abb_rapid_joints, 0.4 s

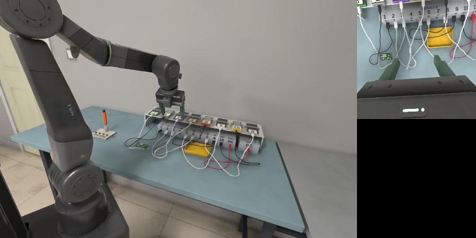R joints -13 4 96 10 58 -25, 463 61 223, 33 23 -92, 56 -83 -1, 80. Torso joints 339. Base. Camera 44 -508 505, 57 72 -40, 80 -60 5
MoveAbsJ [-13.0,4.0,96.2,10.0,58.2,-24.5], vmax, fine, tool0;
g_MoveTo 79.5;
Set_torso [339.1];
Set_base [0.0,0.0,0.0];

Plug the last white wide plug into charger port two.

MoveAbsJ [-12.4,3.6,95.8,9.9,59.3,-24.9], vmax, fine, tool0;
